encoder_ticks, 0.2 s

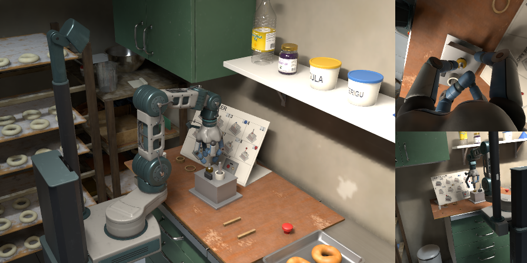R joints -26 17 -6 118 0 68 23, 495 114 165, 0 0 -100, 97 -26 0, 25, tips 0 -22 158, 51 0 157, 0 23 159, 21 0 118. Torso joints 594. Base. Camera -459 -1307 1117, 48 76 -43, 85 -53 0
1754,2244,1982,3389,2053,2821,2313,25,0,-22,158,51,0,157,0,23,159,21,0,118,594,0,0,2048

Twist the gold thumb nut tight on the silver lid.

1753,2244,1982,3388,2053,2821,2313,35,0,-31,158,45,0,159,0,28,158,15,0,127,594,0,0,2048
